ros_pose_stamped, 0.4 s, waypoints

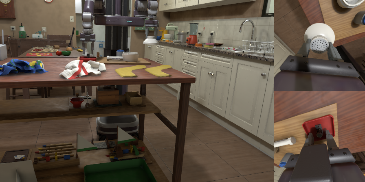R 570 -277 930, 0 0 -100, -8 -100 0, 44. L 443 190 1042, 0 0 -100, -51 -86 0, 57. Base. Camera 2162 -284 1091, -94 21 -26, 21 98 4
right_pose: {position: {x: 0.5700, y: -0.2770, z: 0.9296}, orientation: {x: -0.999, y: 0.042, z: -0.001, w: 0.000}}
right_gripper: {position: 0.0435}
left_pose: {position: {x: 0.4434, y: 0.1904, z: 1.0419}, orientation: {x: -0.964, y: 0.265, z: -0.002, w: 0.000}}
left_gripper: {position: 0.0573}
base: {forward: 0.0000, left: 0.0000, turn_left: 0.000}

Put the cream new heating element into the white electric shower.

right_pose: {position: {x: 0.4982, y: -0.2434, z: 0.9677}, orientation: {x: -0.947, y: 0.320, z: 0.002, w: 0.001}}
left_pose: {position: {x: 0.4427, y: 0.1907, z: 1.0423}, orientation: {x: -0.964, y: 0.265, z: -0.003, w: 0.000}}
left_gripper: {position: 0.0472}
base: {forward: 0.0000, left: 0.0002, turn_left: 0.000}
